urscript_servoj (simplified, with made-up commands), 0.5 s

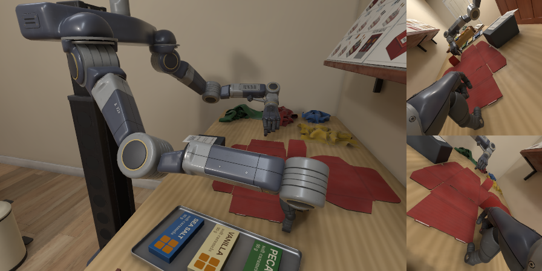R joints 29 57 -36 37 77 -90 -92, 593 -221 3, 2 18 -98, 12 98 18, 31, tips 16 15 107, 16 79 108, 6 44 74, -10 40 66, -22 39 60. L joints 50 60 -62 52 98 -94 -93, 522 276 29, 1 -21 -98, -1 98 -21, 30, tips 16 -15 107, 16 -78 108, 6 -44 75, -10 -40 66, -21 -39 60. Torso joints 533. Base. Camera 525 -714 378, -27 90 -34, 96 28 -1
right: servoj([0.5037, 0.9999, -0.6276, 0.6405, 1.3492, -1.5688, -1.6127])
right: rq_move(173)
right: set_thumb([0.016, 0.015, 0.107])
right: set_index([0.016, 0.079, 0.108])
right: set_middle([0.006, 0.044, 0.074])
right: set_ring([-0.010, 0.040, 0.066])
right: set_little([-0.022, 0.039, 0.060])
left: servoj([0.8688, 1.0409, -1.0795, 0.9113, 1.7171, -1.6350, -1.6224])
left: rq_move(174)
left: set_thumb([0.016, -0.015, 0.107])
left: set_index([0.016, -0.078, 0.108])
left: set_middle([0.006, -0.044, 0.075])
left: set_ring([-0.010, -0.040, 0.066])
left: set_little([-0.021, -0.039, 0.060])
set_torso([0.533])
set_base([0.000, 0.000, 0.0000])

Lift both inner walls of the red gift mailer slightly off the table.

right: servoj([0.5684, 0.9476, -0.6285, 0.7732, 1.3413, -1.6246, -1.5709])
right: rq_move(175)
right: set_middle([0.006, 0.044, 0.075])
right: set_little([-0.021, 0.039, 0.060])
left: servoj([0.8706, 1.0403, -1.0801, 0.9155, 1.7166, -1.6346, -1.6204])
left: set_middle([0.006, -0.043, 0.075])
set_base([0.000, 0.000, 0.0001])
